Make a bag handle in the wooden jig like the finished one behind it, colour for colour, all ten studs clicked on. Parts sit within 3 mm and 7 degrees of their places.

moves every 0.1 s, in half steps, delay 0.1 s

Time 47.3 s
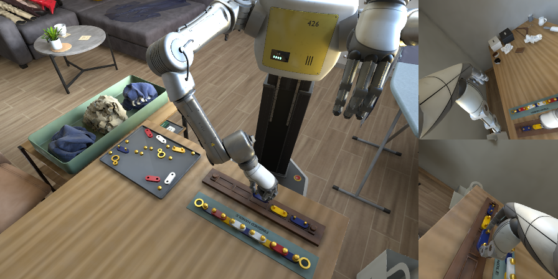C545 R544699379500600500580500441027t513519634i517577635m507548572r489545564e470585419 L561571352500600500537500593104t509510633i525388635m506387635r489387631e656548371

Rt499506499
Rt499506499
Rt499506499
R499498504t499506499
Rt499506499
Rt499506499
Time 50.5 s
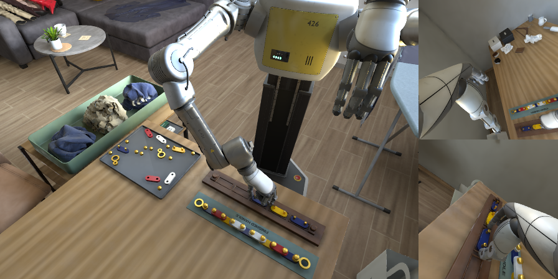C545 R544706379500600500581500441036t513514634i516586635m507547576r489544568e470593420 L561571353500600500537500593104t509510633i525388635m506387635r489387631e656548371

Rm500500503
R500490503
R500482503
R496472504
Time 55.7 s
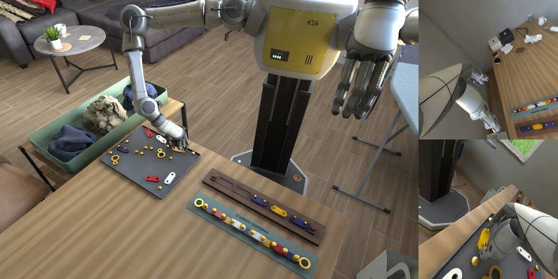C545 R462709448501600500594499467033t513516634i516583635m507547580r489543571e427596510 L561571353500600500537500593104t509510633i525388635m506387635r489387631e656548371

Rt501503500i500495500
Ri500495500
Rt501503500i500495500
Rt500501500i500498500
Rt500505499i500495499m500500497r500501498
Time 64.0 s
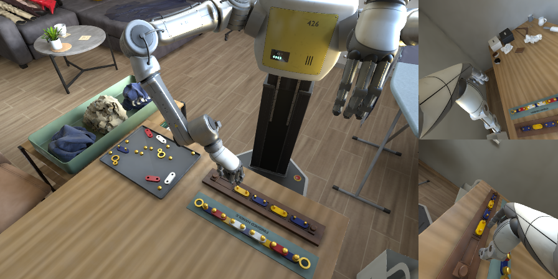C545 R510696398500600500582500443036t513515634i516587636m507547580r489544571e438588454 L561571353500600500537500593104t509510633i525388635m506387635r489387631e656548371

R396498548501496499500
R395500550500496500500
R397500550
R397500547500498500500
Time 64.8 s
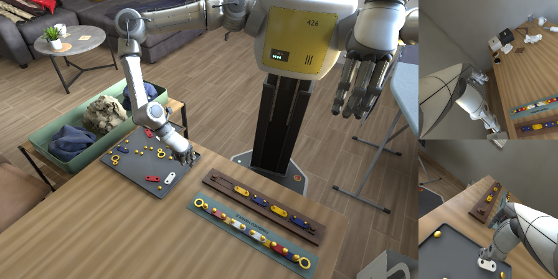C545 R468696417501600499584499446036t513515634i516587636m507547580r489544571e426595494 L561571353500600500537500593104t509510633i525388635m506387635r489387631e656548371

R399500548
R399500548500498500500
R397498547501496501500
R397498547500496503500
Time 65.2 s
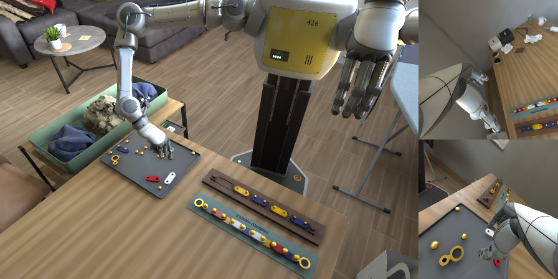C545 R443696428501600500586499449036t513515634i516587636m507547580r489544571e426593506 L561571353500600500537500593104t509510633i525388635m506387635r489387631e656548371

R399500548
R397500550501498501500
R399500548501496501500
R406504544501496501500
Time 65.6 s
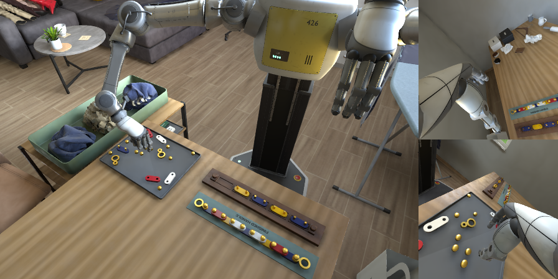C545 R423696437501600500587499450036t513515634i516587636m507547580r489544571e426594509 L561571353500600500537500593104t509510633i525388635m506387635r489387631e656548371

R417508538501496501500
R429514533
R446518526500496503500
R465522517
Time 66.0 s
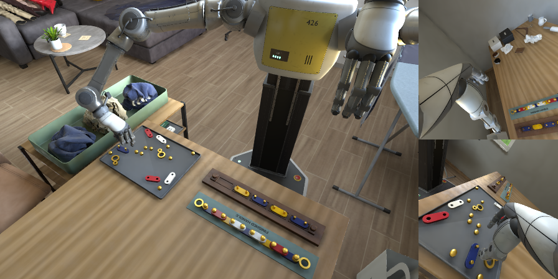C545 R405698446501600500588499453036t513515634i516587636m507547580r489544571e427600507 L561571353500600500537500593104t509510633i525388635m506387635r489387631e656548371

R482522511
R495514506
hold
hold
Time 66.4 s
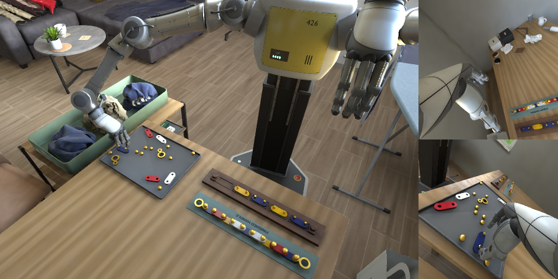C545 R399702449500600500589500454036t513515634i516587636m507547580r489544571e428605504 L561571353500600500537500593104t509510633i525388635m506387635r489387631e656548371

hold
R503498500
hold
R503504500
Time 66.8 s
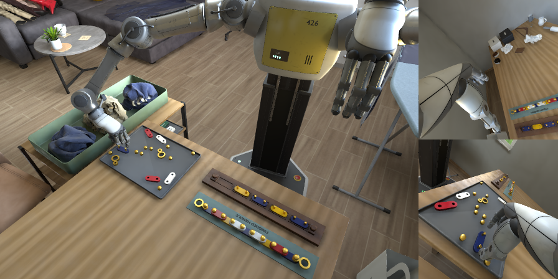C545 R399702448500600500589500454036t513515634i516587636m507547580r489544571e428605504 L561571353500600500537500593104t509510633i525388635m506387635r489387631e656548371

R504512498500498500500
R506520500
R503522500
R504518501
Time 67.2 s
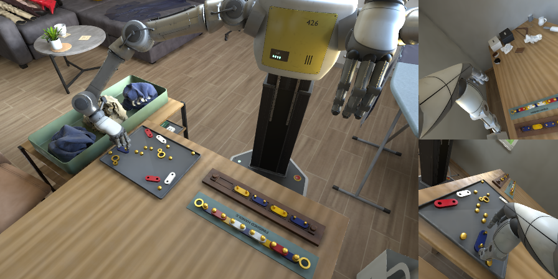C545 R399706448500600500589500455036t513515634i516587636m507547580r489544571e428608503 L561571353500600500537500593104t509510633i525388635m506387635r489387631e656548371

R501512501
R503506500
R504502501
hold
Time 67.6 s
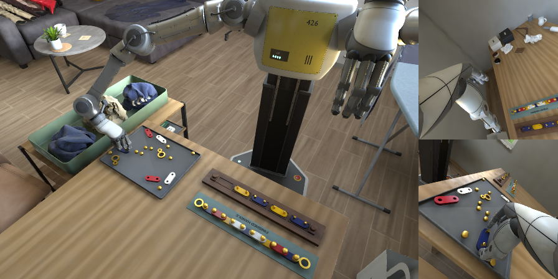C545 R399709448500600500589500455036t513515634i516587636m507547580r489544571e429611501 L561571353500600500537500593104t509510633i525388635m506387635r489387631e656548371

hold
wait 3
R504496498
hold
hold
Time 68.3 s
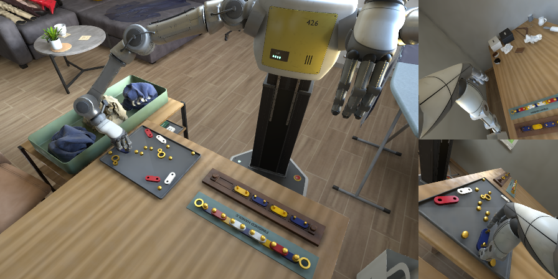C545 R399709448500600500589500455036t513515634i516587636m507547580r489544571e429611501 L561571353500600500537500593104t509510633i525388635m506387635r489387631e656548371

hold
Rt500502500i500496500
Rt501503500i500495500
Ri500495500
Rt501503500i500495500
Rt501503500i500495500
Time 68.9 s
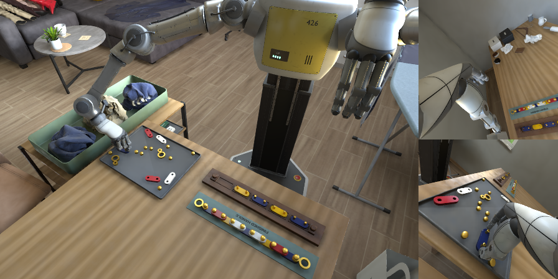C545 R399709448500600500589500455032t513517634i516582636m507547580r489544571e429611501 L561571353500600500537500593104t509510633i525388635m506387635r489387631e656548371

Ri500494500
Rt501503500i500494500
Ri500496499
Rt500506499i500495498m500500497r500500497
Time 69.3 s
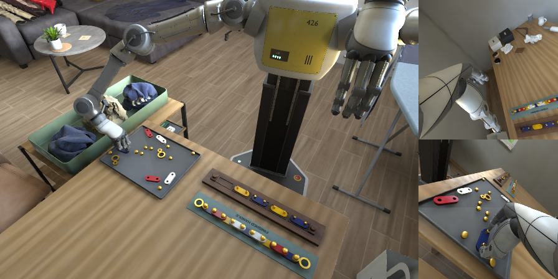C545 R400709448500600500589500455028t513518634i516578636m507547580r489544571e429611501 L561571353500600500537500593104t509510633i525388635m506387635r489387631e656548371

Rt500506499
Rt501508499i501493499m500500496r500500497
Rt500507499m500500497r500500497
Rt500507500m500500497r500500497
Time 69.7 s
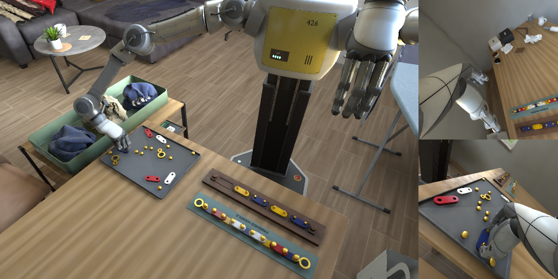C545 R399709448500600500589500455027t513519634i516577635m507547576r489544568e429611501 L561571353500600500537500593104t509510633i525388635m506387635r489387631e656548371

Rt500506499m500500497r500500497
hold
Rt500506499m500500498r500501498
hold
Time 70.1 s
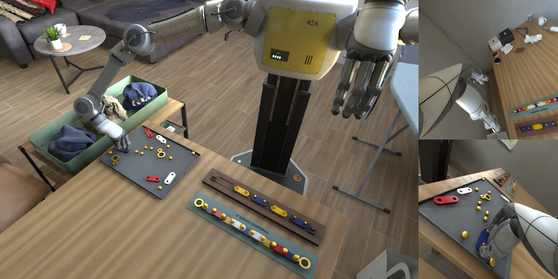C545 R399709448500600500589500455027t513519634i517577635m507547573r490544565e429611501 L561571353500600500537500593104t509510633i525388635m506387635r489387631e656548371

hold
R503492503
R503484503
R503478500
R507474498500502500500
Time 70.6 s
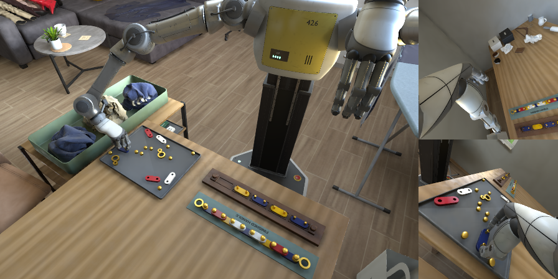C545 R399708448500600500589500455027t513519634i517577635m507547572r489545564e429610502 L561571353500600500537500593104t509510633i525388635m506387635r489387631e656548371

R514468497500504500500
R525464493e492462512
R540466485500502500500
R556470478500504500500
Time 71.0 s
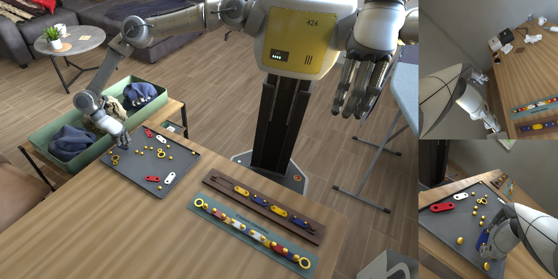C545 R403701447500600500588500453027t513519634i517577635m507547572r489545564e427601506 L561571353500600500537500593104t509510633i525388635m506387635r489387631e656548371

R572476471499504499500
R584482468499504499500
R593488463
R600492459500502500500
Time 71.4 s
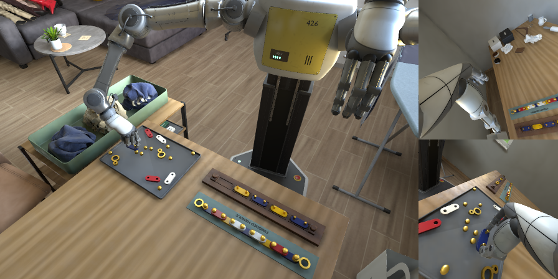C545 R416697441500600500587500451027t513519634i517577635m507547572r489545564e426595509 L561571353500600500537500593104t509510633i525388635m506387635r489387631e656548371

R606496459499504499500
R606498459499504499500
R606498459
R607498457500502497500
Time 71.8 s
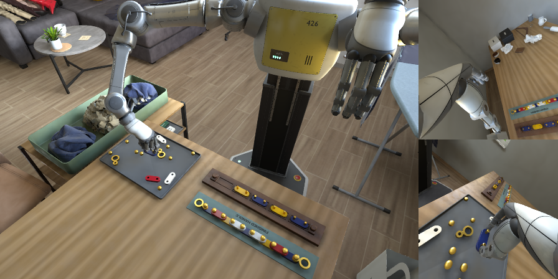C545 R437697432499600500586500449027t513519634i517577635m507547572r489545564e426593508 L561571353500600500537500593104t509510633i525388635m506387635r489387631e656548371

R604496457499504499500e500506459
R604496457500504500500e501506449
R606496459500504500500e502506445
R606498459499504499500e504510436
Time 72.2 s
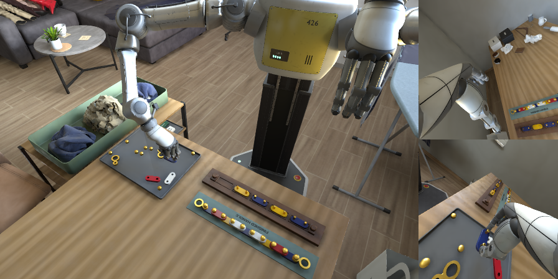C545 R459697422500600500585500447027t513519634i517577635m507547572r489545564e426594500 L561571353500600500537500593104t509510633i525388635m506387635r489387631e656548371

R604496457
R606496459499502499500
R606496459500504500500
R603498459500504500500
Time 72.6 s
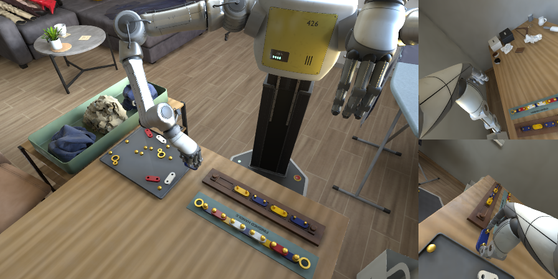C545 R482697413500600500583500445027t513519634i517577635m507547572r489545564e427595485 L561571353500600500537500593104t509510633i525388635m506387635r489387631e656548371

R596498460
R588500466500502500500
R575502471500504500500
R561504477
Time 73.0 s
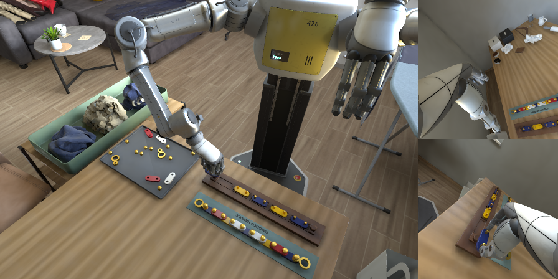C545 R502697405500600500582500443027t513519634i517577635m507547572r489545564e434591463 L561571353500600500537500593104t509510633i525388635m506387635r489387631e656548371

R545506484499502499500
R531508490499502499500
R517506496500502500500
hold
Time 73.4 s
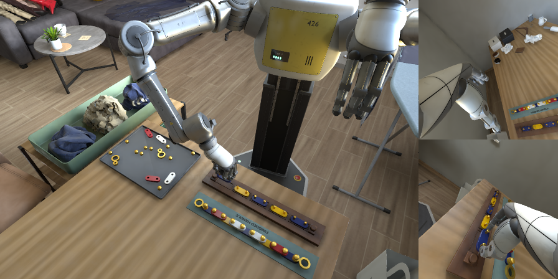C545 R512699400501600500581499441027t513519634i517577635m507547572r489545564e441589449 L561571353500600500537500593104t509510633i525388635m506387635r489387631e656548371

hold
hold
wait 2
R500498503
hold
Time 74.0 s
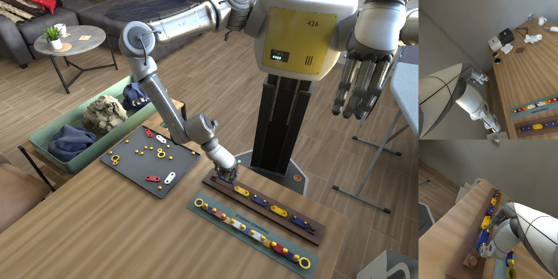C545 R512699400500600500581500441027t513519634i517577635m507547572r489545564e441589449 L561571353500600500537500593104t509510633i525388635m506387635r489387631e656548371

hold
hold
R500510503
R500522503500498500500
R501526501
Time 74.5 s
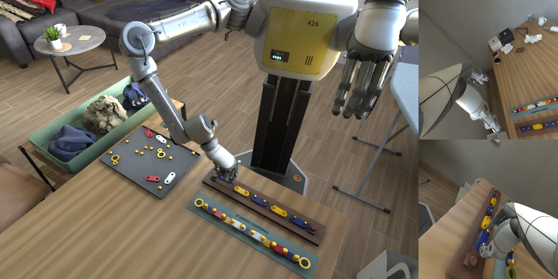C545 R512700400500600500581500441027t513519634i517577635m507547572r489545564e440590449 L561571353500600500537500593104t509510633i525388635m506387635r489387631e656548371

R501524501
R501518501
R501510501
hold
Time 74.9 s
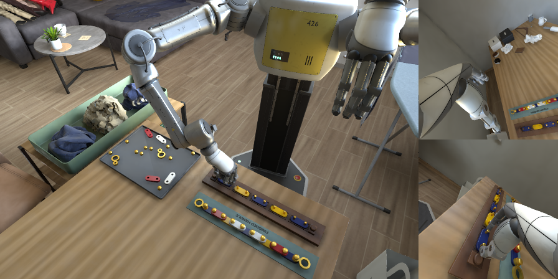C545 R512705400500600500581500441027t513519634i517577635m507547572r489545564e440596450 L561571353500600500537500593104t509510633i525388635m506387635r489387631e656548371

R501500501
R501500501
hold
hold
R503498503t500503500i500497500
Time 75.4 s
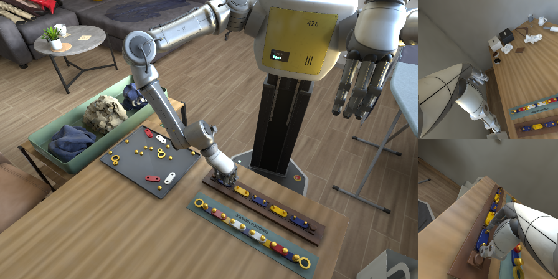C545 R512706400500600500581500441027t513519634i517577635m507547572r489545564e441597450 L561571353500600500537500593104t509510633i525388635m506387635r489387631e656548371

R504496501t500499500i500500501
R506494500i500501500
R507490498
R507484498t500499500i500501499
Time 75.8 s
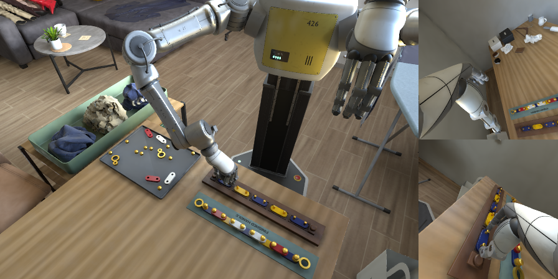C545 R512706400500600500581500441029t513517634i516578636m507547572r489545564e441596450 L561571353500600500537500593104t509510633i525388635m506387635r489387631e656548371

R504480498i500502500
R503480500t499497500i500504500
R501480501i500504500
R501476501t500498500i500505500m500500502r500500502
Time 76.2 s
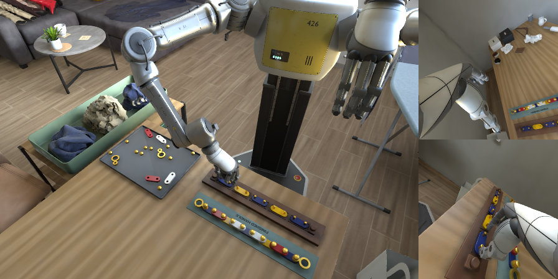C545 R513702399500600500581500441031t513516634i516580636m507547572r489545564e441593448 L561571353500600500537500593104t509510633i525388635m506387635r489387631e656548371

R501474501t500501500m500500505r500499505
R501472501t500502500m500500506r500499506
R502474504i500501500m500500505r500499505
R503482503m499500503
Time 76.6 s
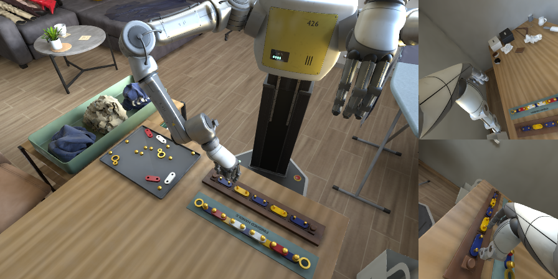C545 R513697399500600500581500441034t513515634i516584635m507547576r490544568e441588448 L561571353500600500537500593104t509510633i525388635m506387635r489387631e656548371

Rm499500502
Rr500500501
Rm500500501
R499498501500502500500t500498500i500503500
R492498503500510500500t499495500i500506500
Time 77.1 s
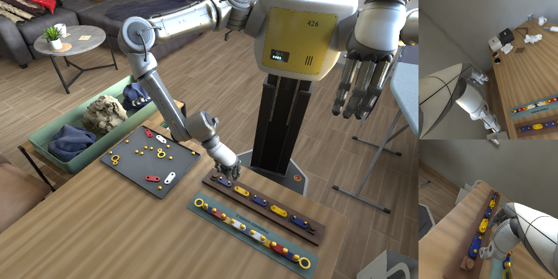C545 R513695399500600500581500441034t513516634i516585635m506547580r490543571e441586448 L561571353500600500537500593104t509510633i525388635m506387635r489387631e656548371

R482498505499518501500t499492500i500508500
R471498506499528501500t499494500i500506500
R461498507500534500500e503468497
R452498511500538500500e499472504
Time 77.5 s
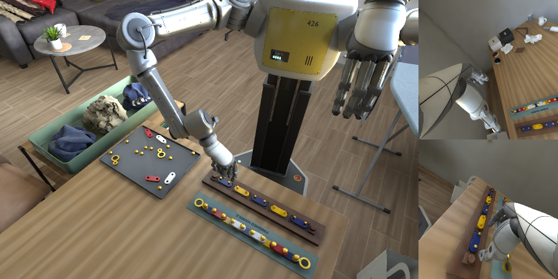C545 R509695400500600500573500432044t512509634i516592636m506547580r490543571e441581448 L561571353500600500537500593104t509510633i525388635m506387635r489387631e656548371

R447498511500538500500e493478513
R444500511500538500500e487490523
R444498511500538500500e482496532
R444500511500538503500e478506539
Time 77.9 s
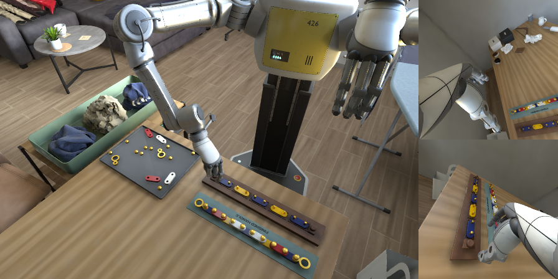C545 R498695402501600500551499414046t512509634i516593635m506547580r490543571e440576451 L561571353500600500537500593104t509510633i525388635m506387635r489387631e656548371

R445500509500538503500e474516549
R445498509499538501500e474516552
R445498512499538501500e477518552
R447498511499538501500e478518551
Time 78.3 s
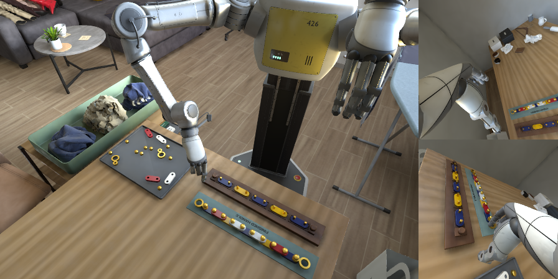C545 R486695404500600500525500403046t512509634i516593635m506547580r490543571e434578461 L561571353500600500537500593104t509510633i525388635m506387635r489387631e656548371

R445502509500538500500e480524552
R445502509500538500500e484528550
R445504509499538501500e482528549
R445504509499538501500e488526540
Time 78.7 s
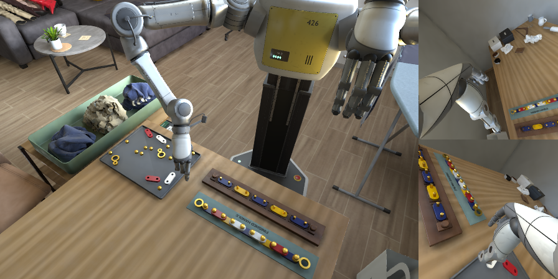C545 R474696406501600501497501400046t512509634i516593635m506547580r490543571e430582473 L561571353500600500537500593104t509510633i525388635m506387635r489387631e656548371

R447506511499538501500
R451512509499538501500
R455518508499538501500
R471522506499532501500
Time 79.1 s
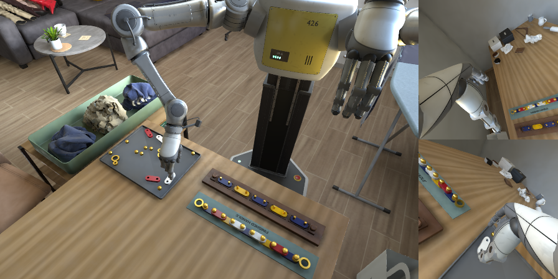C545 R462698407500600500469500405046t512508634i516593635m506547580r490543571e428586480 L561571353500600500537500593104t509510633i525388635m506387635r489387631e656548371

R483522504499524501500
R493512502501512501500
R500502503501504501500
hold
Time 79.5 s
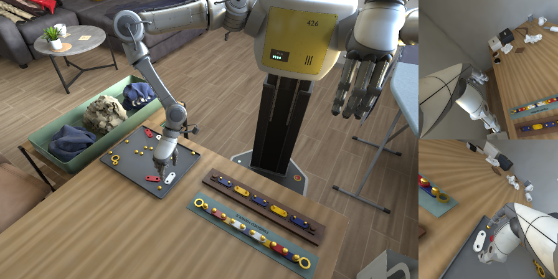C545 R457702408500600500452500412046t512508634i516593635m506547580r490543571e428590480 L561571353500600500537500593104t509510633i525388635m506387635r489387631e656548371

R504498501
hold
hold
R503498500
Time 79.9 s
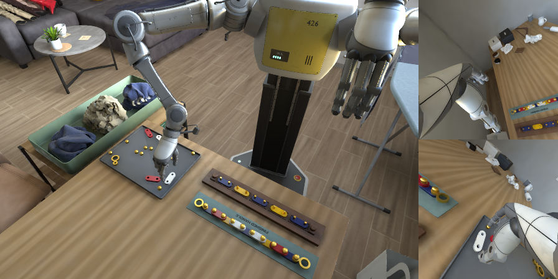C545 R457702408500600500452500412046t512508634i516593635m506547580r490543571e428590479 L561571353500600500537500593104t509510633i525388635m506387635r489387631e656548371

hold
R501498499
Re501496493
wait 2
R503514503
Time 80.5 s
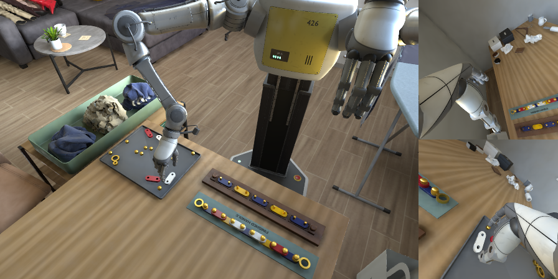C545 R457702408500600500452500412046t512508634i516593635m506547580r490543571e428590479 L561571353500600500537500593104t509510633i525388635m506387635r489387631e656548371

R503530503
R501534501
R501530501e506524484
R501522501
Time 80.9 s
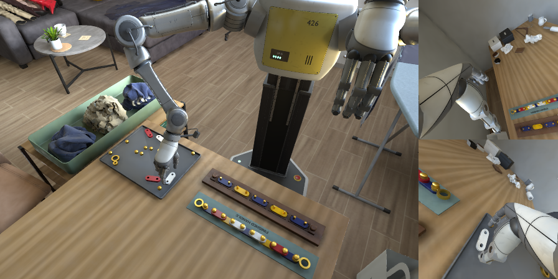C545 R457707408500600500452500412046t512508634i516593635m506547580r490543571e429594478 L561571353500600500537500593104t509510633i525388635m506387635r489387631e656548371

R501516501
R501510501
R501508501
hold
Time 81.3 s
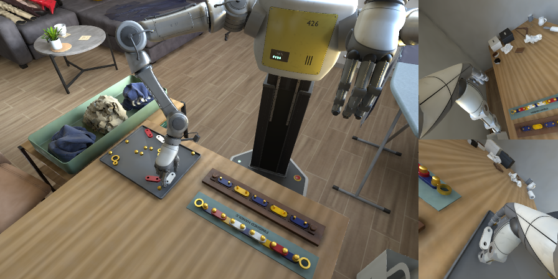C545 R457711408500600500452500412045t512508634i516593635m506547580r490543571e430597476 L561571353500600500537500593104t509510633i525388635m506387635r489387631e656548371

hold
Ri500501500
hold
Rt500501500i500498500
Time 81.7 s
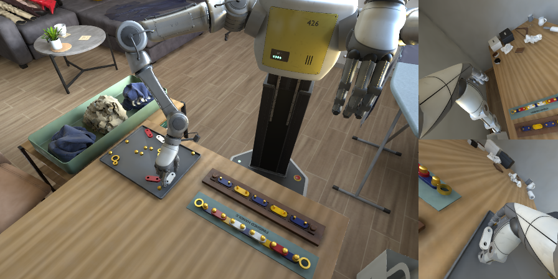C545 R457711408500600500452500412046t512508634i516593635m506547580r490543571e430597476 L561571353500600500537500593104t509510633i525388635m506387635r489387631e656548371

R500502503t500504500i500495500
R500498503
hold
R503498503t500503500i500495500
Rt500503500i500495500
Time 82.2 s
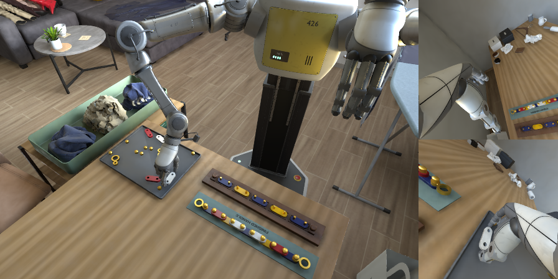C545 R457711408500600500452500412041t512511634i516590635m506547580r490543571e430597476 L561571352500600500537500593104t509510633i525388635m506387635r489387631e656548371

Ri500495500
Rt500498500i501499500
Rt500502500i501496500m500500499r500500499
Rt500504500i501494500m500500497r500500497
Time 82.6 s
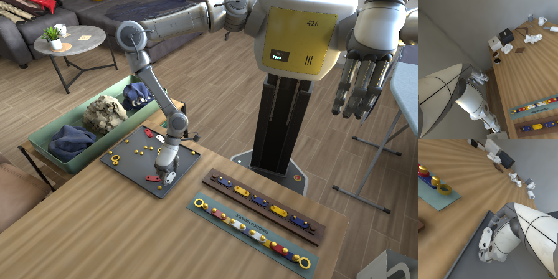C545 R457711408500600500452500412040t512511634i516588635m506547580r490543571e430597476 L561571353500600500537500593104t509510633i525388635m506387635r489387631e656548371

Rt500505500
Rt500505500i500494500m500500497r500500497
Rt500505500m500500497r500500497
Rt500505500m500500497r500500497
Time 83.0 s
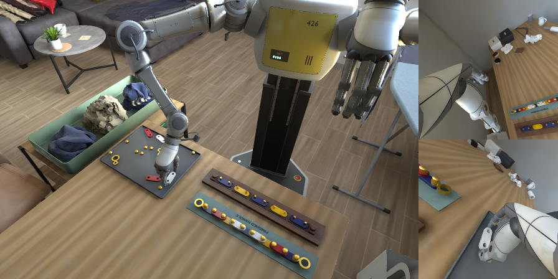C545 R457711408500600500452500412038t512512634i516587635m506547577r490543568e430597476 L561571353500600500537500593104t509510633i525388635m506387635r489387631e656548371

Rt500505500m500500497r500501497
R501498501t500505500m500500497
R501494501
R501488501
